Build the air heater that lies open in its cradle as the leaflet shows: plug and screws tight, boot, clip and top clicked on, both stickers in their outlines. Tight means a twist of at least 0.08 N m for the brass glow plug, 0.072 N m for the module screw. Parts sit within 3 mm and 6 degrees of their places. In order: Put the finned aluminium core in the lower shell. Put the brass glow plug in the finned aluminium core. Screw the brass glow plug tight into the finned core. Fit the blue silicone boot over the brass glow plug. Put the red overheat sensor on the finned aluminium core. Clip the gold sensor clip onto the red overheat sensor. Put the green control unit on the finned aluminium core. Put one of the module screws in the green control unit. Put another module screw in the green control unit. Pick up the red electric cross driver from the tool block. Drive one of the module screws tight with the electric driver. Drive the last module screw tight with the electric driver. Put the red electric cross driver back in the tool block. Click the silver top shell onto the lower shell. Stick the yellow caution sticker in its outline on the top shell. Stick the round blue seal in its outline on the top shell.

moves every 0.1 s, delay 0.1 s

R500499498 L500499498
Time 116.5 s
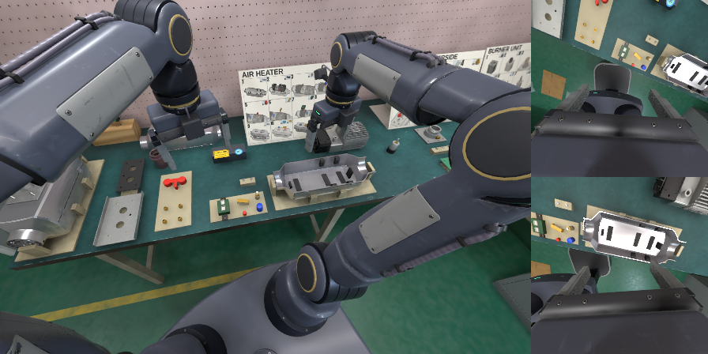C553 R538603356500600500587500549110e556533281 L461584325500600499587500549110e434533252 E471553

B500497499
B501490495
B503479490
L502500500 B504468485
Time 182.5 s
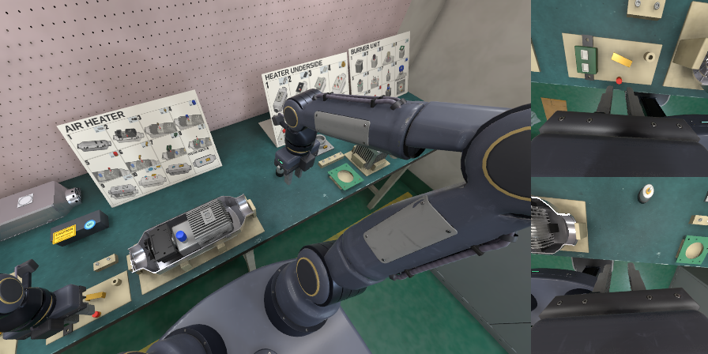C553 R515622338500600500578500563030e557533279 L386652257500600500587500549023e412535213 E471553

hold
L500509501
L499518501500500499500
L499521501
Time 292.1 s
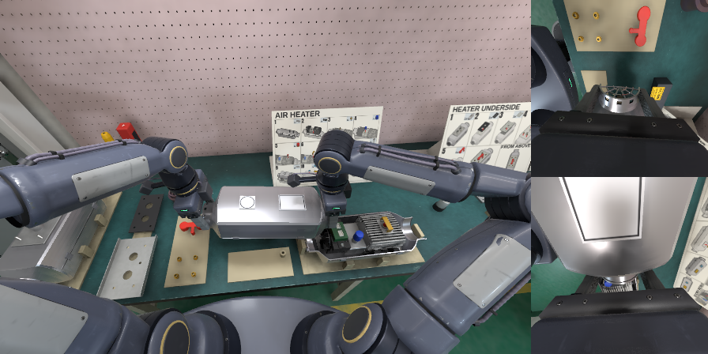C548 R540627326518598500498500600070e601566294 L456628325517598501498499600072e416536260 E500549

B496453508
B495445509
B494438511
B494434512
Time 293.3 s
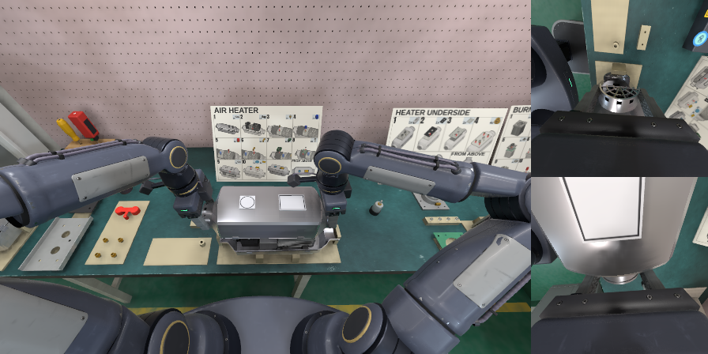C548 R540627326517598500498500600070e598566294 L456628325517599501498499600072e413536261 E500549

B498473504
B499485503
hold
hold
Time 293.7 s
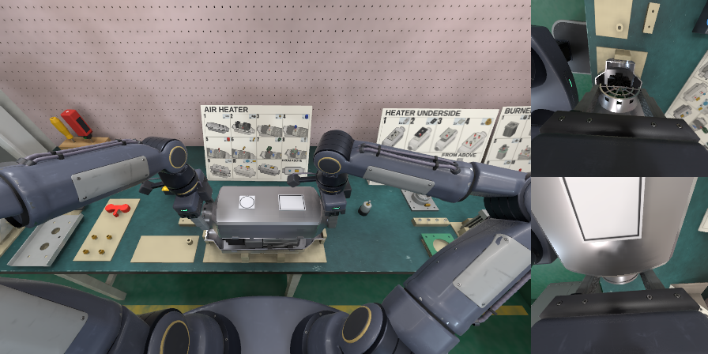C548 R540627326517598500498500600070e600566294 L455628325517599501498499600072e415536260 E500549

hold
hold
hold
hold
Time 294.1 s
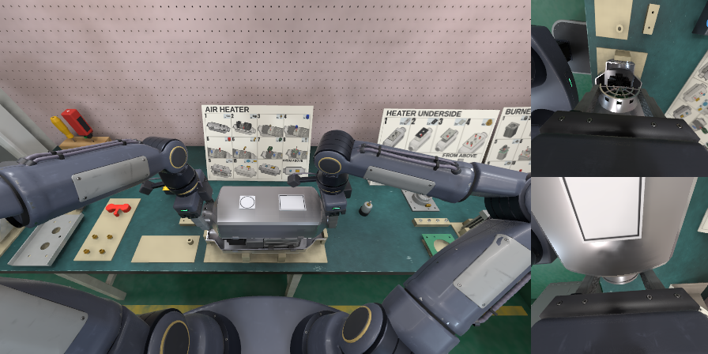C548 R540627326518598500498500600070e601566294 L456628325517599501498499600072e416536260 E500549

hold
R498510499500500500500 L498510499
R496521499 L496522499
R494529500500500499500 L495530500500500499500
R494529500e496513517 L494531500
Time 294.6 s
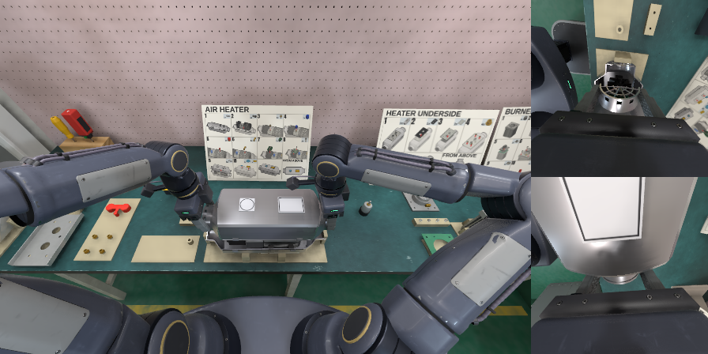C548 R540632326518598500498500600070e601568296 L455632325517599501498500600072e416536262 E500549

R495526500e496513515 L495528500500500499500
R496520499500500500500e498511511 L496522499
R498514499e499507507 L498515499
R499509499e500505505 L499510499
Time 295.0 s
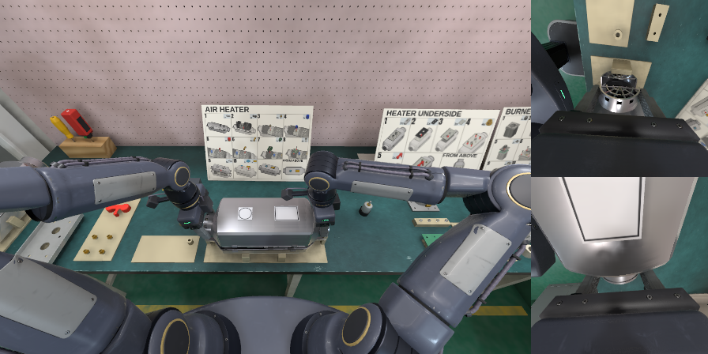C548 R538642327519598500499501600070e600572302 L453643325518598500498500600072e415538269 E500549

R500507499e500504503 L500507499
R500507499e500504503 L500507499
Re500503502 L500504499
L500502500
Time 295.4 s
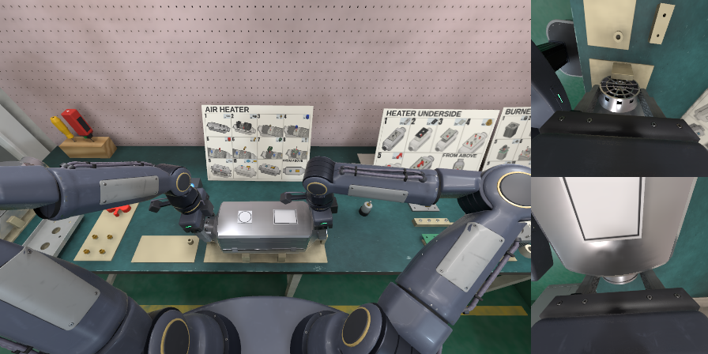C548 R537646327519598500498501600070e599574304 L453647325519598500498500600072e414539272 E500549

hold
hold
R500502499 L500500500
R500500499 L500499499
R500499499 L499498499
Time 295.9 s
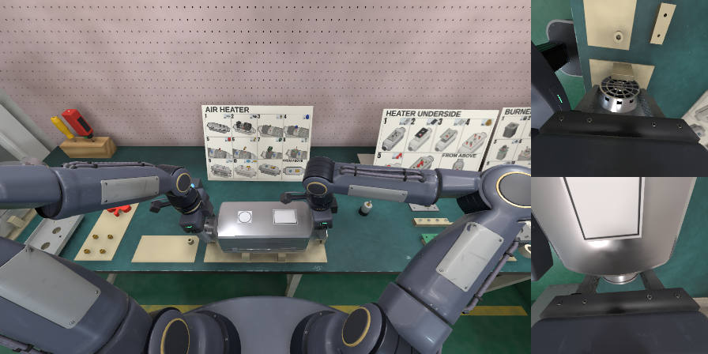C548 R537646327519598499498501600070e600574304 L453648325519598500498500600071e414539273 E500549

R500498499
hold
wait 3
R499497499
hold
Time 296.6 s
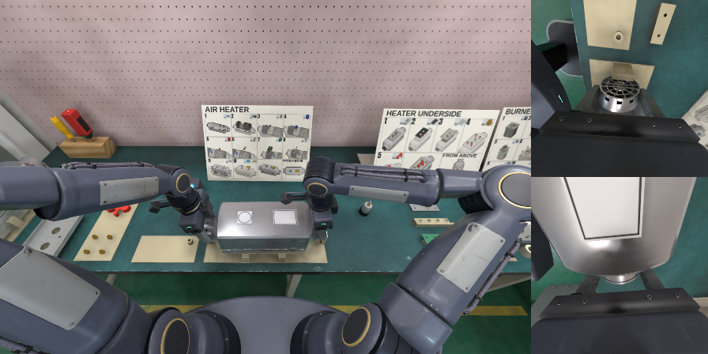C548 R537645326519598500498500600070e600574303 L453648325519598500498500600071e414539272 E500549

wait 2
R499498499500500500521 L500499499501500500519
R499499499
hold
R499497499 L500498499
R500488499 L500488499
